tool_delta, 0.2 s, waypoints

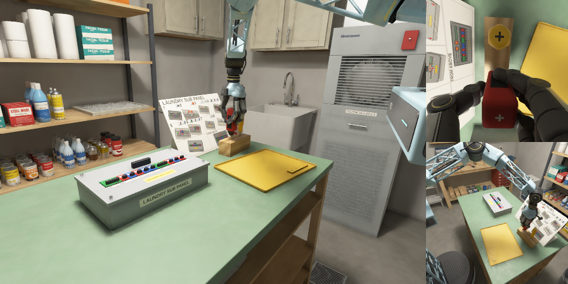R 95 253 1139, 0 100 0, 79 0 -62, 35, tips 0 -29 175, 30 2 174, 0 30 178, -30 -1 174. Camera 424, 0 31 95, 100 -1 0

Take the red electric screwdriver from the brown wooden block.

R500500470500500500485t500531487i500494498m500471490r500494499
